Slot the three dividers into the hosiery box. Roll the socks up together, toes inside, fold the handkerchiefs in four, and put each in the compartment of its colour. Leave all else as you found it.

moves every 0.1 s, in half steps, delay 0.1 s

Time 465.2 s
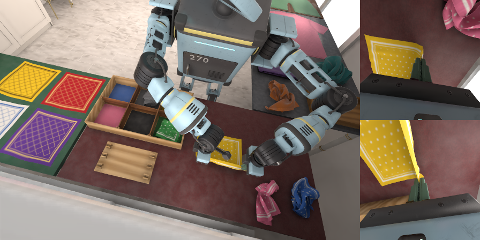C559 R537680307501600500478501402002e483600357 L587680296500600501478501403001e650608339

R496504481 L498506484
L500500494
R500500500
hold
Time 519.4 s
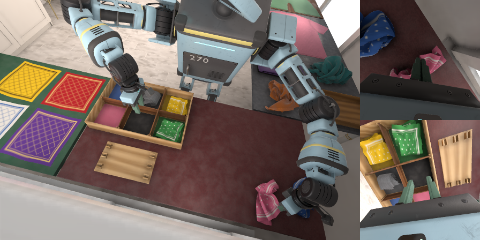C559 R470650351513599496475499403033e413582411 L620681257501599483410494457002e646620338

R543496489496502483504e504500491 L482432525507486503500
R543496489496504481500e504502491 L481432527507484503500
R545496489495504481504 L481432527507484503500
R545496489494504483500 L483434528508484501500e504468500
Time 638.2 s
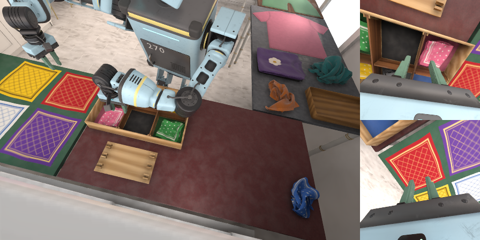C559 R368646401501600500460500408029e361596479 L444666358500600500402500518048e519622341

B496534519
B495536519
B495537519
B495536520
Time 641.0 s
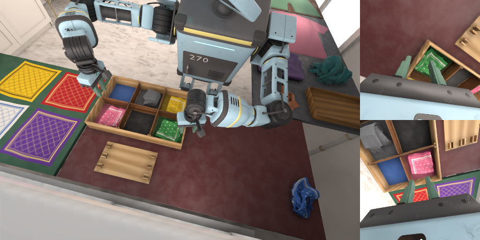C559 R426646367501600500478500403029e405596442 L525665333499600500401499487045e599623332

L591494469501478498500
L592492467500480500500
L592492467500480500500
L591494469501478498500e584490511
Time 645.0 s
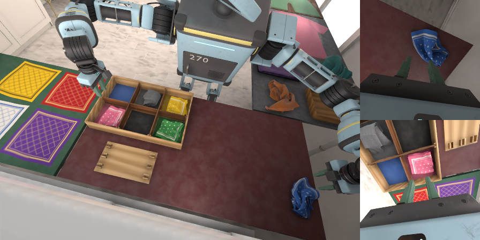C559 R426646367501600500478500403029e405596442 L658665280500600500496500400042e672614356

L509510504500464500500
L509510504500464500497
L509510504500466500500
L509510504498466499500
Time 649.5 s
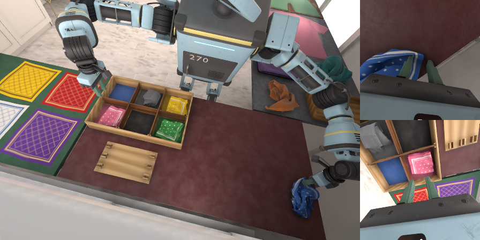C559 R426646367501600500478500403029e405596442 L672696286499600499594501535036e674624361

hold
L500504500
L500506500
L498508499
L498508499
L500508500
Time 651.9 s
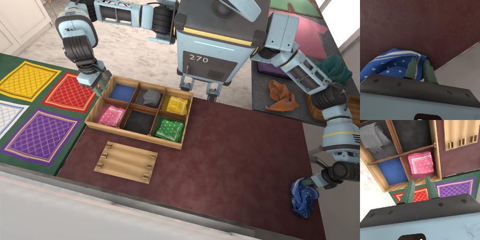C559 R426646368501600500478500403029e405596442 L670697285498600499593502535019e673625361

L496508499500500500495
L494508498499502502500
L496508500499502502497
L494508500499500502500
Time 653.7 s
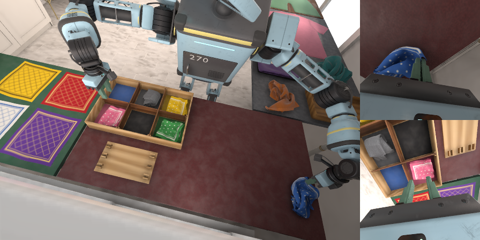C559 R434646365506600498476500403032e406595440 L666685284495600498594505535002e674622361

R544502485497500490500 L477432500500514500500
R544502485497500490500 L475432503501522498500
R542502484497502492503 L474434505501524498500
R542502484498502493500e503488480 L473436503501522498500
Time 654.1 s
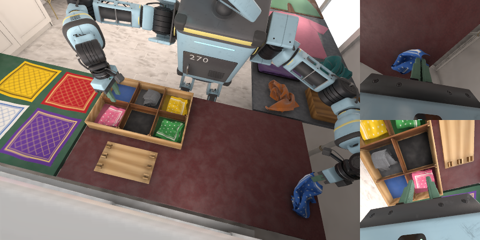C559 R444646362512599496476499403033e406593435 L660670284496600498597504523002e676617361

R544502485499502491500e504486478 L473436503501522498500
R544500485497502490500e503490480 L473434504501522498500
R544500485497502490500e503494480 L473436504501522498500
R542502484497502490500e506490479 L471434504501522498500
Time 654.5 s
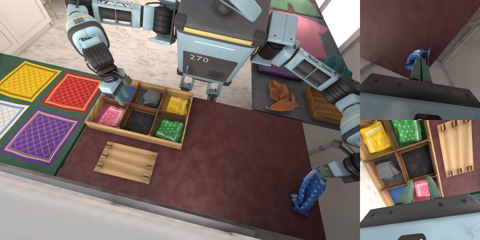C559 R453646359518598495474499403035e407591430 L655656285498600499600503507002e675613360

R542504484497502490500e504494478 L471438504501522498500e492480486
R542500484497500492503 L470436506501522498500
R544498487497500492500 L469436507500522500500
R544502487497502490500 L464442510500522500500
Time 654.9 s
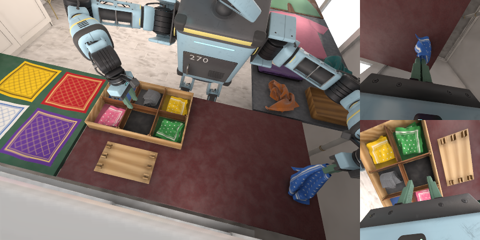C559 R463647355524597493473499404038e408589425 L648642287499600499599501490002e674609357

R544502485497502490500 L462446511501524498500
R544502485497502490500 L460452515501526498500e490472488
R544500485497502490500 L459458517500528500500e497462497
R544500485497502490500 L459462518500530500500e498462499
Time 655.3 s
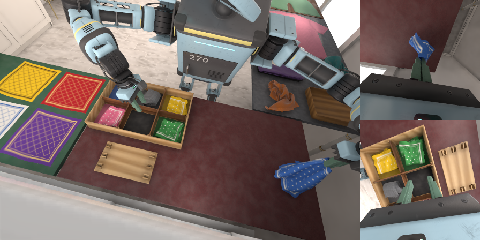C559 R474647352532594490471500404038e410588419 L639629290500600499595500469002e671603355

R544502485497502492500 L458466520502530501500e495466496
R542500484497502492503 L455468521502530501500e496474499
R542500486497500490500 L453470523500528500500e493476495
R544502487497500490500 L450470524500528500500e491476495
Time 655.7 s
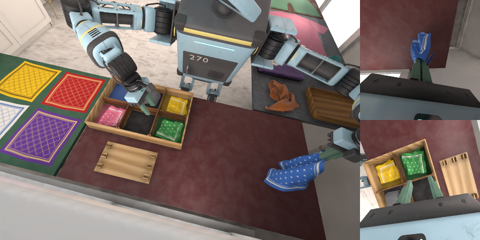C559 R482647349537592488470499405041e411588414 L631623294500600499587500450002e671597354

R544502487496502488500 L450470524500530500500e490472494
R544500487495502485500 L453472523500530500500e491468496
R543500489493504484500 L453472523501530503500e489468496
R545500489494504483503 L450472524501530503500e488470493
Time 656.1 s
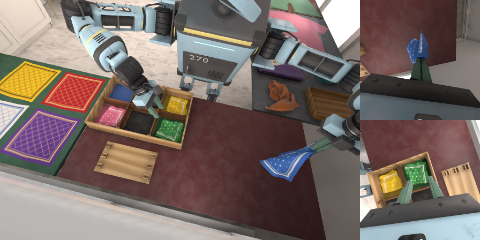C559 R492648346545588485469500405041e413588409 L620617299500600499574499433002e668591353

R546500487494502483500 L450474524500528500500e484470496
R544502487493502484500 L449478526500528500500e482466495
R544500487493504484500 L451478526500530500500e481470493
R542502491494504483500 L453482527500530500500
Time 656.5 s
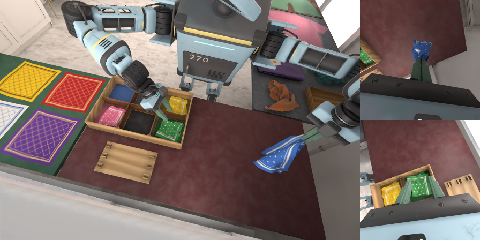C559 R502648344555581480467499406044e414590406 L609611305500600500557500418002e665584352

R543498489492502482500 L454484525500530500500
R543500489494502483503e508508484 L454488525500530500500e479482492
R543500489494504483500 L454490525500528500500e481480493
R543500489493504484500 L451490526499528502500
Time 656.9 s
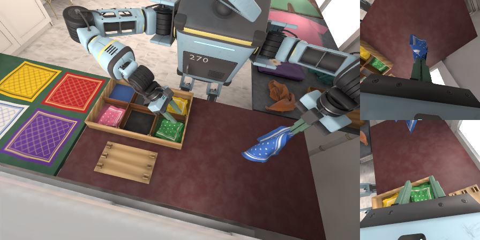C559 R511648341565572475464499407047e416592402 L599608311500600499537499407002e661580350

R542500491493502484500 L453494527502528501500
R543498489492502482500 L453490527500530500500
R543502489494504483500 L453494527500530500500
R543500489493504484503e516502474 L451494526500530500500e474482490
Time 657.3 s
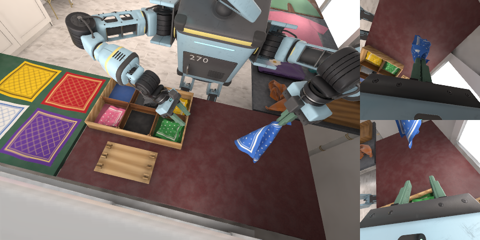C559 R521648339573562470462499407047e418595398 L589606317500600499516499401002e656578347

R543498489493504484500e518502475 L451494526502530501500e472478494
R541498488494504483500e516514476 L453492527499530502500
R543502489494502483500 L453494527499528502500
R540500490493502484500 L454494525500528500500
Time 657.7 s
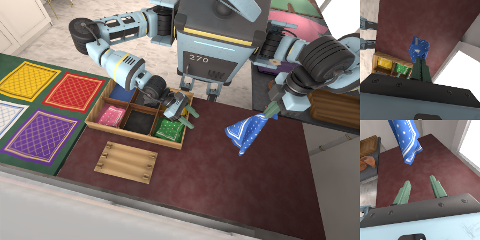C559 R530648336579551465460500409050e421597392 L579605323500600499494499400002e650574345

R531500493494502487500 L462496520500524500500
R520500493495502490500 L473496515500516500500
R512500496498502495500 L488498510500508500500
hold
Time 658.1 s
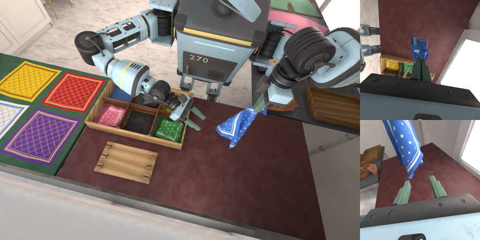C559 R537648335583542463459500409050e423607389 L572604327500600499479499402002e644573342

L500500500
hold
hold
hold
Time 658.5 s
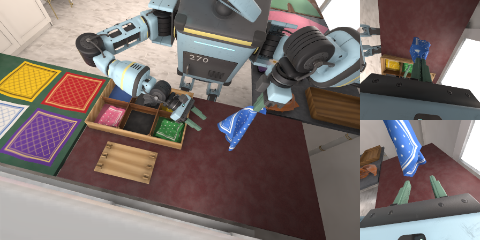C559 R537648335582542462458500409050e424609389 L571604327500600499478499402002e643573342

hold
hold
hold
hold
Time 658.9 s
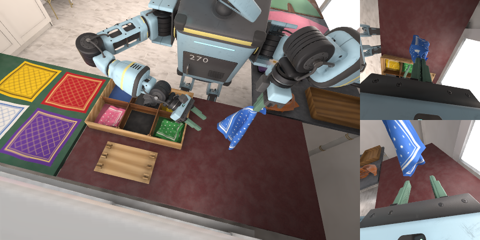C559 R537648335582542462458500409050e424609389 L572604327500600499478499402002e643573342

hold
hold
hold
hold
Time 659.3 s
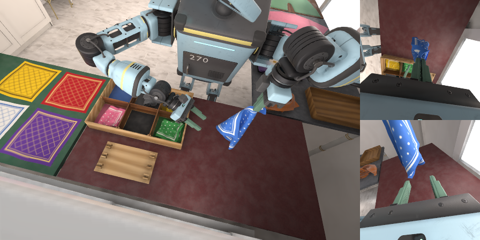C559 R537648335582542462458500409050e424609389 L571604327500600499478499402002e643573342

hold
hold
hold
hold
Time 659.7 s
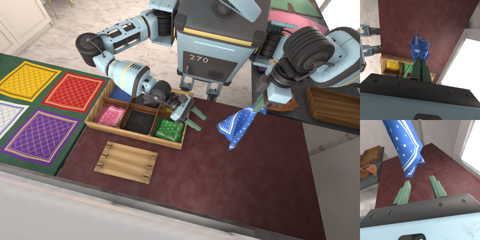C559 R537648335582542462458500409050e424609389 L571604327500600499478499402002e643573342

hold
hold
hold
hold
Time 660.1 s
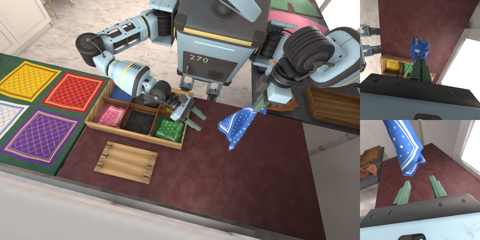C559 R537648335582542462458500409050e424609389 L572604327500600499478499402002e643573342

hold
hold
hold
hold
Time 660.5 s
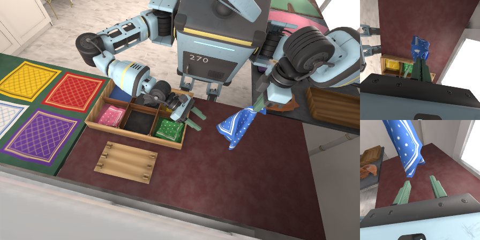C559 R537648335582542462458500409050e424609389 L572604327500600499478499402002e643573342

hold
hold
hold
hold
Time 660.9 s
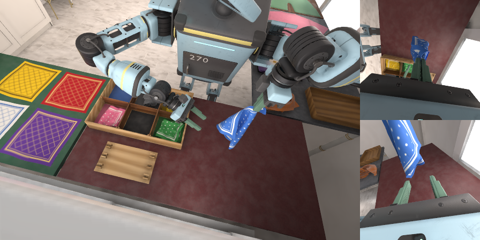C559 R537648335582542462458500409050e424609389 L572604327500600499478499402002e643573342

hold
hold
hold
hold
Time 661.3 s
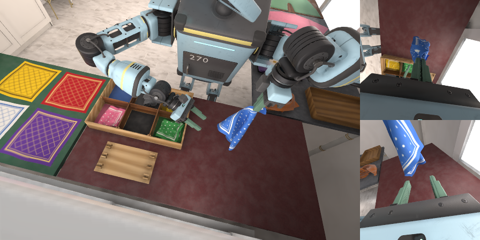C559 R537648335582542462458500409050e424609389 L571604327500600499478499402002e643573342

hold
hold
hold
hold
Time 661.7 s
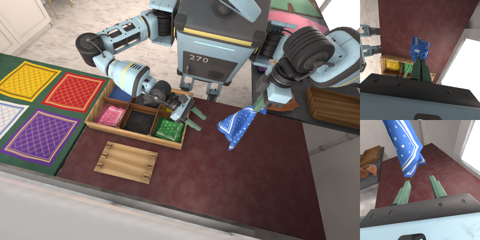C559 R537648335582542462458500409050e424609389 L571604327500600499478499402002e643573342

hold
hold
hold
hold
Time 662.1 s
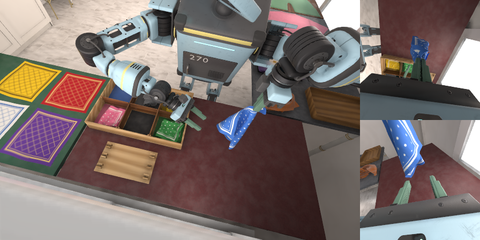C559 R537648335582542462458500409050e424609389 L571604327500600499478499402002e643573342

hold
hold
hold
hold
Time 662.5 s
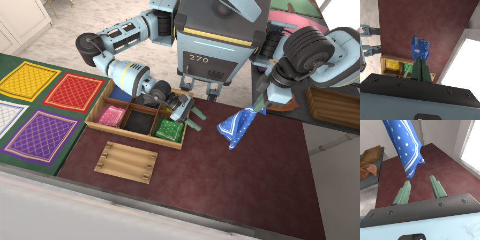C559 R537648335582542462458500409050e424609389 L572604327500600499478499402002e643573342

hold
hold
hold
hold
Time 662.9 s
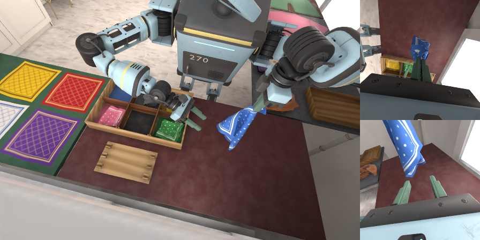C559 R537648335582542462458500409050e424609389 L572604327500600499478499402002e643573342

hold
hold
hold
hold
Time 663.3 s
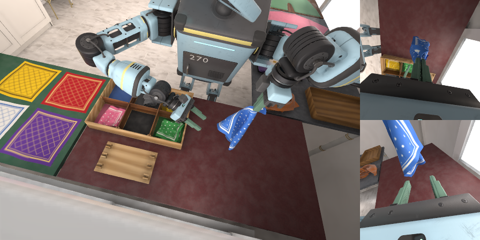C559 R537648335582542462458500409050e424609389 L572604327500600499478499402002e643573342

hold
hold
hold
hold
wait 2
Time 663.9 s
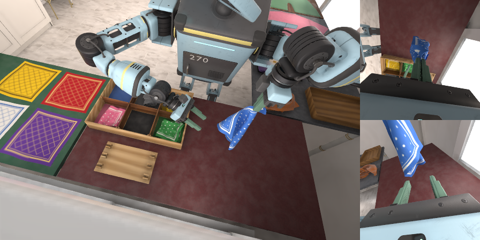C559 R537648335582542462458500409050e424609389 L572604327500600499478499402002e643573342

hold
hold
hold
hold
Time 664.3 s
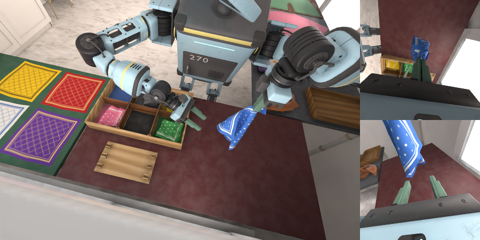C559 R537648335582542462458500409050e424609389 L572604327500600499478499402002e643573342

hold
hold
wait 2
L500500500500502500500
hold
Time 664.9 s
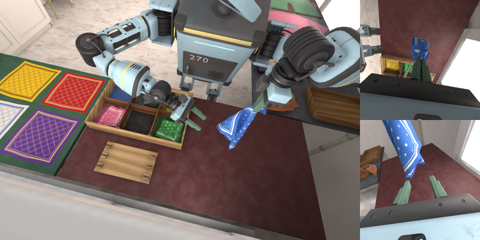C559 R537648335582542462458500409050e424609389 L571604327500600499478499402002e643573342

L500500500500504500500
L498500499500506500500
L498500499500508500500
L498500499500510500500
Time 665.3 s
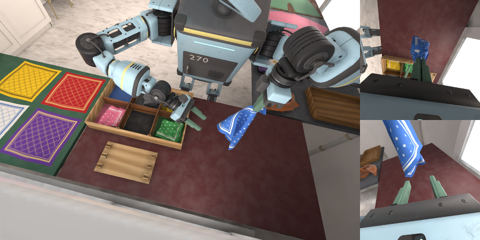C559 R537648335582542462458500409050e424609389 L571604327500600499476499403002e643573342

L498500499500514500500
L496500499500518500500
L497502497500520500500e498500499
L497502497500522500500e500490504
